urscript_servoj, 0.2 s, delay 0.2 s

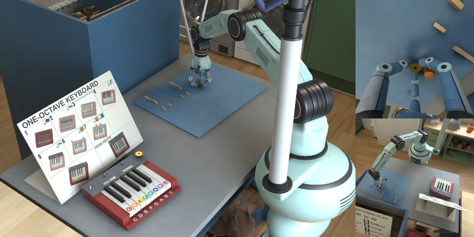R joints 18 63 57 2 56 -22, 627 -208 23, 0 0 -100, 100 6 0, 19, tips 0 -16 146, 16 9 146, -16 9 147. Torso joints 320. Base. Camera -574 1156 1140, 57 -58 -59, -71 -71 1
servoj([0.3166, 1.1073, 0.9963, 0.0270, 0.9731, -0.3893])
rq_move(221)
set_thumb([0.000, -0.016, 0.146])
set_index([0.016, 0.009, 0.146])
set_middle([-0.016, 0.009, 0.147])
set_torso([0.320])
set_base([0.000, 0.000, 0.0000])

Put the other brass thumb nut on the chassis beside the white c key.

servoj([0.3172, 1.0815, 1.0048, 0.0270, 0.9902, -0.3894])
rq_move(247)
set_thumb([0.000, -0.005, 0.140])
set_index([0.001, 0.001, 0.138])
set_middle([0.000, -0.001, 0.138])
